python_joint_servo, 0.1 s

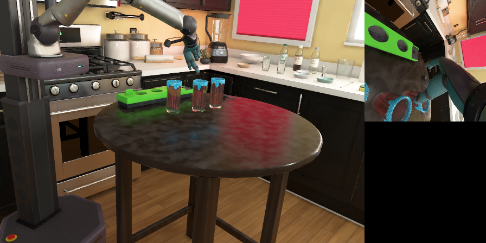R joints -6 56 32 66 20 53 -124, 592 360 1080, 33 25 -91, -61 79 0, 96, tips 15 -9 124, 24 103 125, 6 103 125, -10 40 66, -21 40 59. Torso joints 806. Base. Camera 1111 -949 1308, -37 87 -33, 91 41 6
arm.servo_j([-0.099, 0.971, 0.563, 1.150, 0.346, 0.919, -2.166])
arm.gripper.move(0.096)
arm.move_thumb(0.015, -0.009, 0.124)
arm.move_index(0.024, 0.103, 0.125)
arm.move_middle(0.006, 0.103, 0.125)
arm.move_ring(-0.010, 0.040, 0.066)
arm.move_little(-0.021, 0.040, 0.059)
torso.move(0.806)
base.move(0.000, 0.000, 0.000)

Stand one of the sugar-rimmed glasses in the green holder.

arm.servo_j([-0.198, 1.091, 0.486, 0.897, 0.339, 0.861, -1.996])
arm.move_thumb(0.015, -0.010, 0.124)
arm.move_index(0.023, 0.104, 0.125)
